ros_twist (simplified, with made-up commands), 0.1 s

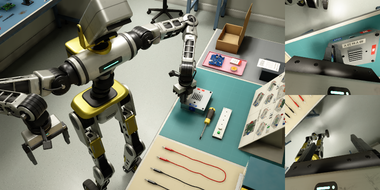R 310 -394 1199, 0 0 -100, 0 -100 0, 110. L 264 310 908, 0 0 -100, 12 99 0, 8. Base. Camera 936 -515 2005, -54 45 -71, 65 76 -2

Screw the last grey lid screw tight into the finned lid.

right_twist: {linear: {x: 0.000, y: 0.000, z: 0.000}, angular: {x: 0.00, y: 0.00, z: 0.00}}
right_gripper: {position: 0.110}
left_twist: {linear: {x: 0.003, y: -0.005, z: -0.001}, angular: {x: 0.01, y: -0.03, z: -1.11}}
left_gripper: {position: 0.000}
cmd_vel: {linear: {x: 0.000, y: 0.000}, angular: {z: 0.00}}
